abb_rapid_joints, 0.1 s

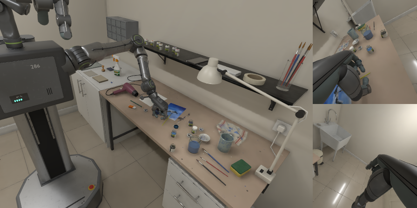R joints 121 8 35 14 -115 26, 710 29 744, 0 0 -100, 100 0 0, 80, tips 18 -13 147, 19 119 149, 7 52 88, -12 48 79, -25 47 71. L joints -45 92 119 20 -32 85, 347 655 49, 0 0 -100, -92 -38 0, 8, tips 21 -37 128, 21 -75 130, 8 -52 88, -11 -48 78, -25 -46 71. Torso joints 690. Camera 1072 -53 795, -63 58 -53, 65 76 6
T_ROB_R: MoveAbsJ [121.1,8.1,35.2,13.7,-115.2,25.7], vmax, fine, tool0;
T_ROB_R: g_MoveTo 80.5;
T_ROB_R: Set_thumb [18.0,-12.9,146.9];
T_ROB_R: Set_index [18.6,118.8,149.4];
T_ROB_R: Set_middle [7.1,51.9,88.4];
T_ROB_R: Set_ring [-11.6,47.7,79.0];
T_ROB_R: Set_little [-25.0,46.6,71.2];
T_ROB_L: MoveAbsJ [-45.3,91.6,118.8,20.2,-32.3,85.1], vmax, fine, tool0;
T_ROB_L: g_MoveTo 8.3;
T_ROB_L: Set_thumb [21.1,-37.3,128.3];
T_ROB_L: Set_index [21.1,-74.9,129.9];
T_ROB_L: Set_middle [7.6,-52.0,87.9];
T_ROB_L: Set_ring [-11.4,-48.1,78.4];
T_ROB_L: Set_little [-25.0,-46.3,71.2];
Set_torso [690.2];

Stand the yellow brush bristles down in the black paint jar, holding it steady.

T_ROB_R: MoveAbsJ [121.2,8.1,35.1,13.7,-115.2,25.7], vmax, fine, tool0;
T_ROB_R: g_MoveTo 81.0;
T_ROB_R: Set_thumb [17.7,-12.6,147.0];
T_ROB_R: Set_index [18.7,124.0,147.9];
T_ROB_R: Set_middle [7.8,51.5,88.7];
T_ROB_R: Set_ring [-11.6,47.4,79.5];
T_ROB_R: Set_little [-25.3,46.6,71.9];
T_ROB_L: MoveAbsJ [-44.4,89.5,108.2,29.1,-23.7,73.1], vmax, fine, tool0;
T_ROB_L: g_MoveTo 8.1;
T_ROB_L: Set_thumb [20.6,-37.1,128.0];
T_ROB_L: Set_index [21.1,-74.6,129.8];
T_ROB_L: Set_middle [7.6,-51.8,87.8];
T_ROB_L: Set_ring [-11.5,-48.1,77.7];
T_ROB_L: Set_little [-25.1,-46.4,70.8];
